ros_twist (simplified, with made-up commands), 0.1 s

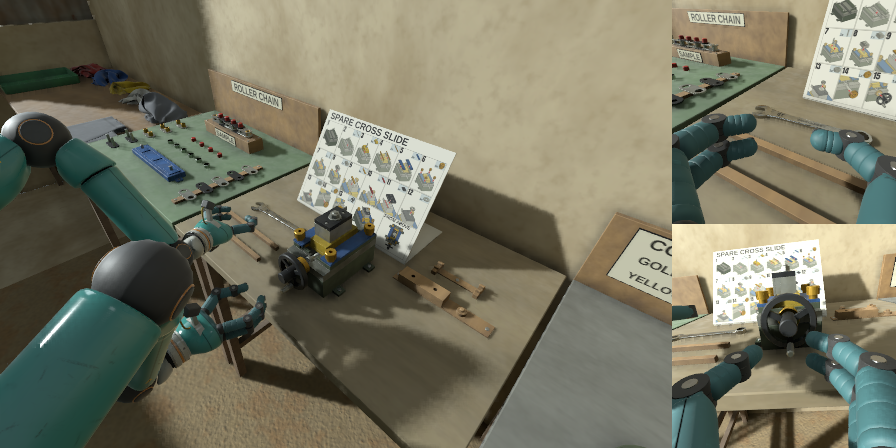R 549 10 910, 100 3 0, 3 -100 -4, 40, tips 0 -29 145, 12 28 147, -12 28 147. L 683 247 929, 89 41 -20, 42 -91 0, 44, tips 0 31 129, 12 -30 131, -12 -30 131. Base. Camera 333 -430 1453, 58 55 -61, 70 -72 2

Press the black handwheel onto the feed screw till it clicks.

right_twist: {linear: {x: -0.006, y: -0.002, z: 0.002}, angular: {x: 0.00, y: 0.00, z: 0.00}}
right_gripper: {position: 0.041}
right_thumb: {thumb_x: 0.000, thumb_y: 0.000, thumb_z: 0.000}
right_index: {index_x: 0.000, index_y: 0.000, index_z: 0.000}
right_middle: {middle_x: 0.000, middle_y: 0.000, middle_z: 0.000}
left_twist: {linear: {x: 0.000, y: 0.000, z: 0.000}, angular: {x: 0.00, y: 0.00, z: 0.00}}
left_gripper: {position: 0.044}
left_thumb: {thumb_x: 0.000, thumb_y: 0.000, thumb_z: 0.000}
left_index: {index_x: 0.000, index_y: 0.000, index_z: 0.000}
left_middle: {middle_x: 0.000, middle_y: 0.000, middle_z: 0.000}
cmd_vel: {linear: {x: 0.000, y: 0.000}, angular: {z: 0.00}}
